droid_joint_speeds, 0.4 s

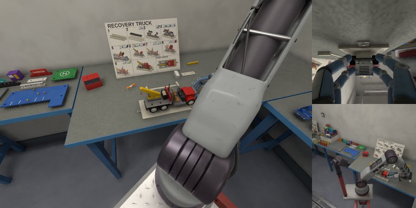R joints 83 40 109 31 86 108, 484 -341 849, 44 75 -50, -86 51 0, 55, tips 18 -36 147, 18 35 147, -18 30 148, -18 -29 148. Torso joints 300. Base. Camera 299 134 1271, 48 -48 -73, -71 -70 0

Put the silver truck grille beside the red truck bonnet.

[0.00, 0.01, 0.00, 0.00, -0.01, 0.00, 0.56, 0.000, 0.000, 0.000, 0.000, 0.000, 0.000, 0.000, 0.022, 0.003, 0.000, -0.022, 0.003, 0.000, 0.000, 0.000, 0.000]
